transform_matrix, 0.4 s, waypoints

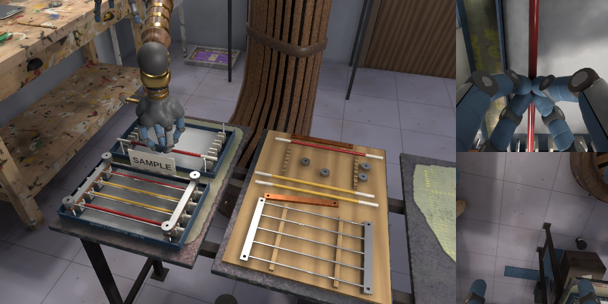R 462 -353 236, 0 0 -100, 0 100 0, 195, tips 0 -110 179, 109 0 179, 0 109 179, -109 0 179. L 683 273 55, 1 -3 -100, -19 -98 3, 5, tips 0 12 175, 12 -1 176, 1 -12 176, -12 1 176. Camera 1049 1027 730, -48 -59 -65, -77 63 -1
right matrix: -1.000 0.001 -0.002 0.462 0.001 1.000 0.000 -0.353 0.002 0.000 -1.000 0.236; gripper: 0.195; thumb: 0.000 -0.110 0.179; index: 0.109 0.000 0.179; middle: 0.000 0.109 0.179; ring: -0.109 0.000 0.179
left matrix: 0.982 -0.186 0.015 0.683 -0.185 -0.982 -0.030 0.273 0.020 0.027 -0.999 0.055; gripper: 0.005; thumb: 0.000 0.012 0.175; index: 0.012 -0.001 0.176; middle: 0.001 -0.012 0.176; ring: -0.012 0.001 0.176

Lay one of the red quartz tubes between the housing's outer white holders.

right matrix: -1.000 0.002 -0.003 0.462 0.002 1.000 -0.002 -0.353 0.003 -0.002 -1.000 0.236
left matrix: 0.983 -0.185 0.016 0.683 -0.185 -0.982 -0.030 0.274 0.021 0.026 -0.999 0.044; gripper: 0.000; thumb: 0.002 0.001 0.169; index: -0.007 0.012 0.162; middle: -0.010 0.002 0.167; ring: 0.005 -0.012 0.164
